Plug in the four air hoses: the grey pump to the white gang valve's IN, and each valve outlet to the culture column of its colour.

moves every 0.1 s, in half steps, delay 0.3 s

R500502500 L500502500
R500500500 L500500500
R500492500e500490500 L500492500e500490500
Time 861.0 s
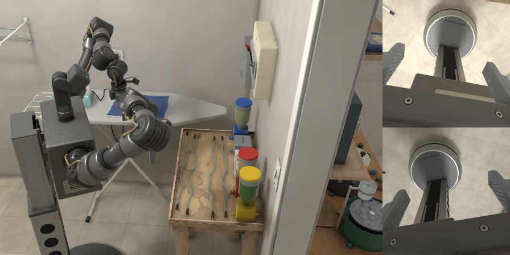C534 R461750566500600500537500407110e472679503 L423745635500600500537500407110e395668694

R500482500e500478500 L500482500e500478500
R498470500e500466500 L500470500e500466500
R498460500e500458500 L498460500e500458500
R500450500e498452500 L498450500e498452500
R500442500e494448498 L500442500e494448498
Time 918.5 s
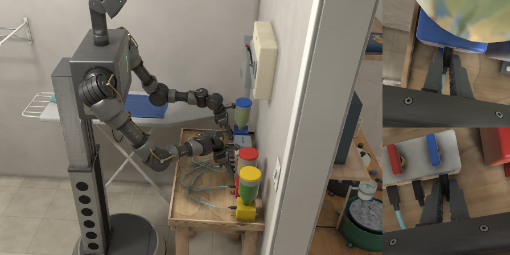C534 R554816618544590497495499400011e469763575 L559816701544590498494500400011e462767717

R502502498 L502502500
R498502498 L498502500
R498502498 L496502500
hold
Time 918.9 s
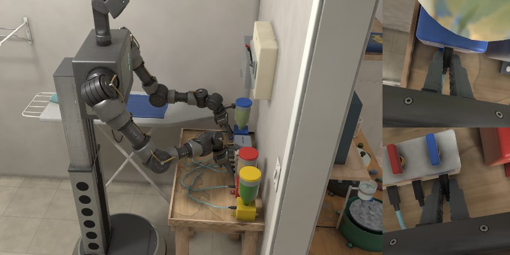C534 R554816618546589497494500400011e468764573 L559816701546589497494500400011e459768718

hold
R496502498500500498516 L498502500500500500516
R496502498
L496500500
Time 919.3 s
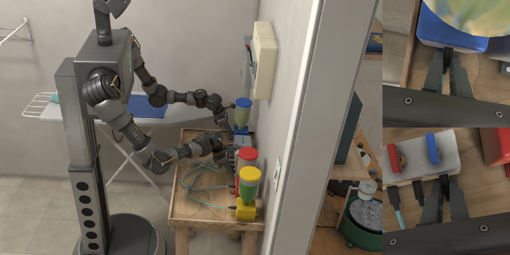C534 R554816618547588497494500400011e467764572 L559816701547588497494500400011e458769718

hold
R500500500 L498500500
R498492500 L498492500
R492478500500500500540 L492480500500500500540
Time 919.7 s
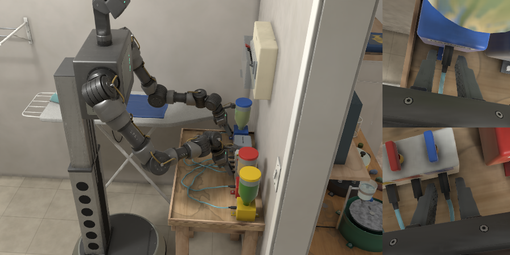C534 R554816618547588497494500400027e467764571 L559816701547588497494500400027e458769719

R478458502500500500540 L478458500500500500540
R464440503500500500529 L462440501500500500540
R446430503 L446430503500500500536
R434430503 L436430503
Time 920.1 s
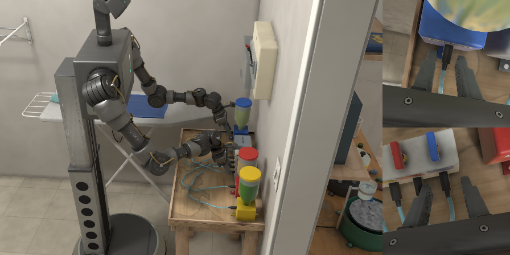C534 R552812618547588497494500400055e465765571 L557812702547588497494500400033e456770717

R428438503 L430438503
R432446503 L432446503
R448464503 L446462503
R466478503 L464476503
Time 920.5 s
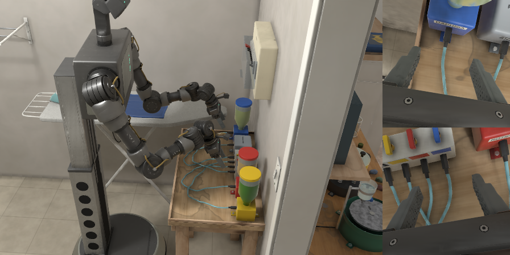C534 R540798619547588498495500400070e458769571 L545798702547588497494500400069e449774705

R484492502 L482492502
R494498502
hold
R500502500
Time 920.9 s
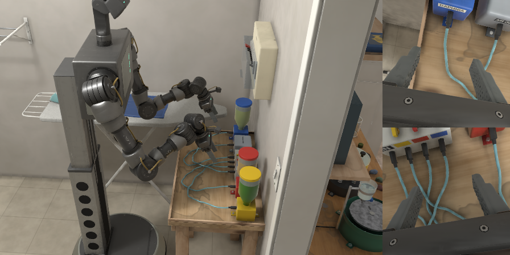C534 R533792619547588497494500400070e454771571 L538792703547588497494500400069e445774695

hold
hold
hold
hold
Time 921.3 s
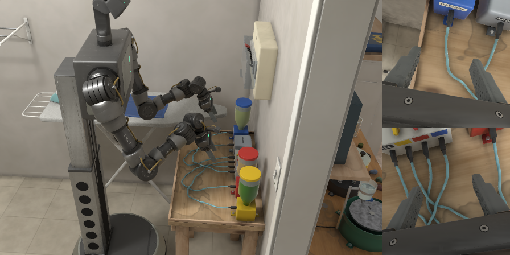C534 R533792619547588497494500400070e454771571 L537792703547588497494500400069e445774694

hold
hold
hold
hold
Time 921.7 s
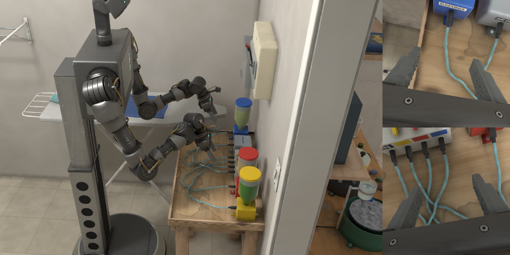C534 R533792619547588497494500400070e454771571 L537792703547588497494500400069e445774694

hold
hold
hold
hold
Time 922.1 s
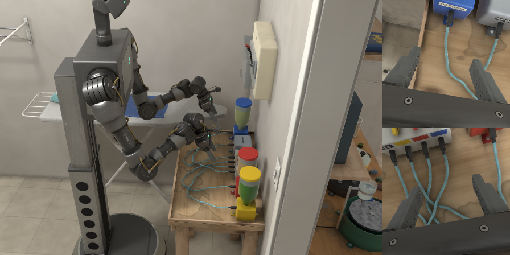C534 R532792619547588497494500400070e454771571 L537792703547588497494500400069e445774694

done
